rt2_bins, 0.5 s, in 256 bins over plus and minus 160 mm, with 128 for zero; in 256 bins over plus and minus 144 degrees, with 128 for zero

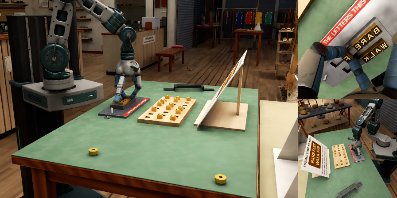R 366 160 50, 0 0 -100, -90 -43 0, 15, tips 0 -18 158, 116 0 145, 0 16 158, -116 0 145. Base. Camera 1358 -717 400, -68 69 -27, 71 70 0

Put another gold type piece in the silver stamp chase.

0 128 126 128 128 128 128 255 128 128 128 128 128 128 128 128 128 128 128 128 128 128 128
